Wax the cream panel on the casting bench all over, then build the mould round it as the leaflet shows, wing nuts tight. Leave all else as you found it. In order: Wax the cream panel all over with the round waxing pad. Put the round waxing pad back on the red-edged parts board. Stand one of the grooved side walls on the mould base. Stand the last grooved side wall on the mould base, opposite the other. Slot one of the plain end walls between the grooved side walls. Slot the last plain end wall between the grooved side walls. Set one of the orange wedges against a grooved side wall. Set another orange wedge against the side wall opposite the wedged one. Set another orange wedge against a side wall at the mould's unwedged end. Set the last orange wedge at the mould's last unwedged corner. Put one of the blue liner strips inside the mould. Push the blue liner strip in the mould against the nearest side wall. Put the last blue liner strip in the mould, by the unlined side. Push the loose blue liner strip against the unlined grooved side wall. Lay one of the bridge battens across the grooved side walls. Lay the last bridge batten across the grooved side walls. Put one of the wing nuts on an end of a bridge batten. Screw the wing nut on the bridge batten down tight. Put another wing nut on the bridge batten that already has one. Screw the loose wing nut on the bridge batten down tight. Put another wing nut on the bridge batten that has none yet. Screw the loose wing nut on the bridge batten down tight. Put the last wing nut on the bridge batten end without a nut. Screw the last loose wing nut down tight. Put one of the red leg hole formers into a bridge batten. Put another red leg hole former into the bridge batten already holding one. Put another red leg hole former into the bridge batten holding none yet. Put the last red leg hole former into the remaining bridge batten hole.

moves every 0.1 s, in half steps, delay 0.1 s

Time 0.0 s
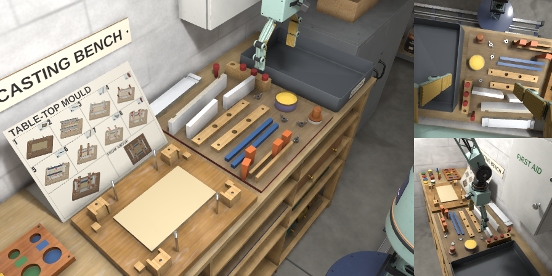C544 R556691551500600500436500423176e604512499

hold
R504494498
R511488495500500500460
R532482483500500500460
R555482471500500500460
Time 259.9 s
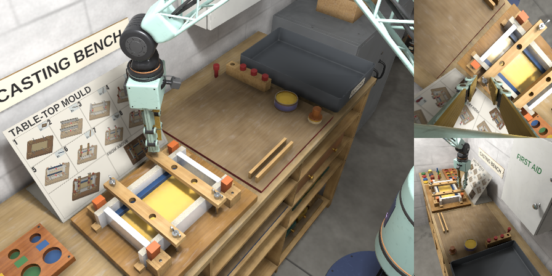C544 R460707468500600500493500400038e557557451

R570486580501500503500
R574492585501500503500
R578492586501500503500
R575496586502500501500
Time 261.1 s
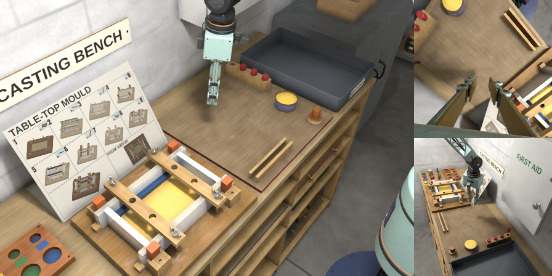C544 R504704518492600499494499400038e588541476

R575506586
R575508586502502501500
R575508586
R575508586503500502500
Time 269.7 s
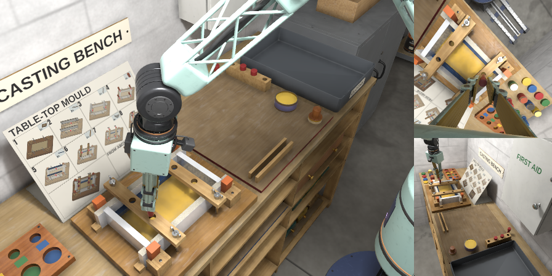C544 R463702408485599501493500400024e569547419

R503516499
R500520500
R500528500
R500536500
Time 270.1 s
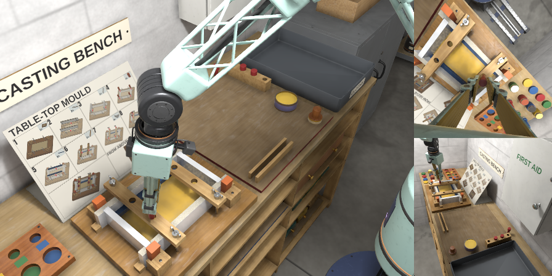C544 R463705408485599501493500400024e568548419

R500540500
R500538500
R500528500
R500518500
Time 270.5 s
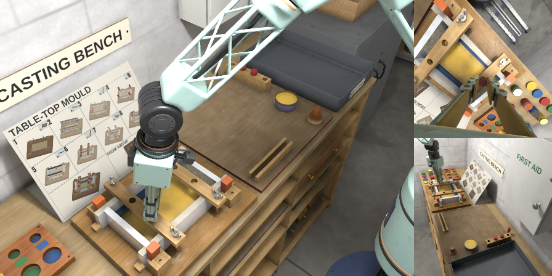C544 R463713408486599501493500400024e564551418

R500508500
hold
R500504500500500500500
hold
R500504500500500500512
hold
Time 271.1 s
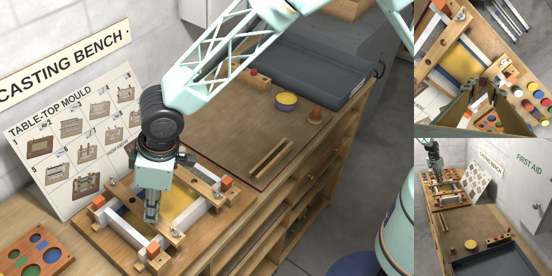C544 R463714408485599502493501400024e563552418

hold
hold
R500498500
R501488498
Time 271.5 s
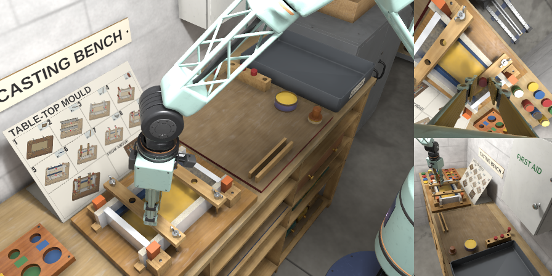C544 R463714408485599502493501400036e563552418

R502476501
R505468510
R509470523
R522476547
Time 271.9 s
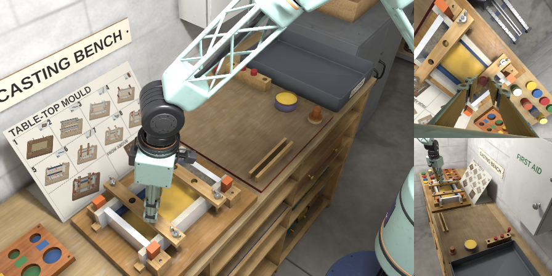C544 R463711409485599502493501400036e565550419

R535482572500500500496
R542486594
R545488600
R547492604
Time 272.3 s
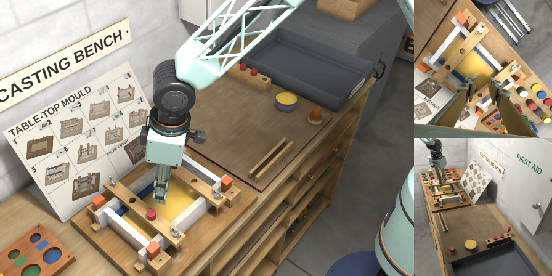C544 R470706422484599501493500400032e571544426

R547494604
R547496604
R547496604
R547496604
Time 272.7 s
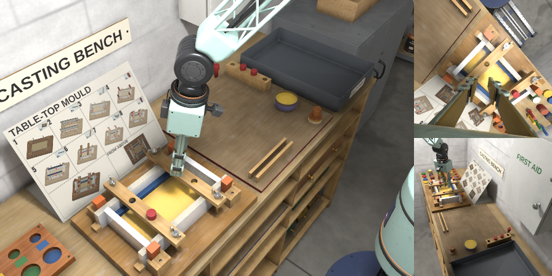C544 R479705443484599500494499400032e578540437

R549498605
R547500604
R549500605
R546502606
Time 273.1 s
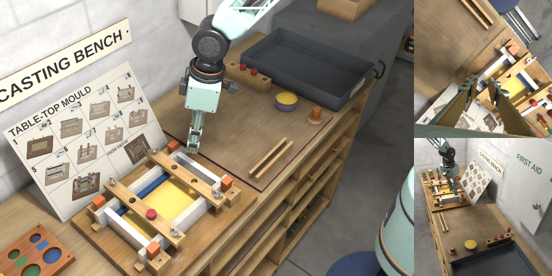C544 R489704464484599500494499400032e584537448

R547502604
R547502604
R546500606
R546502606
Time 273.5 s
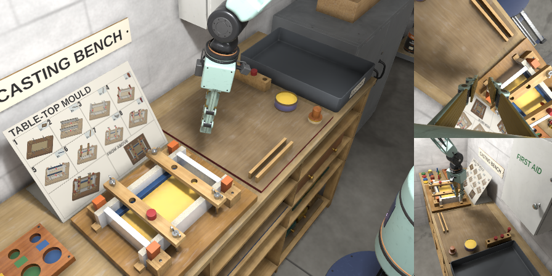C544 R499705486484599500494499400032e589535459

R547504604
R547504604
R549504605
R547506604
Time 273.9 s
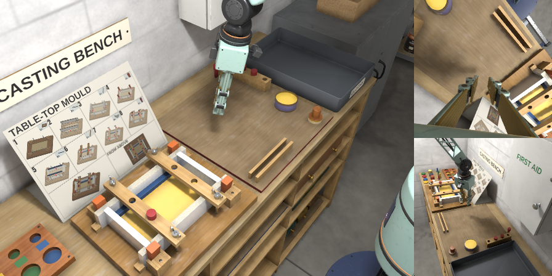C544 R509705507484599500494499400032e594535470

R547506604
R546506606
R546508606
R547508604
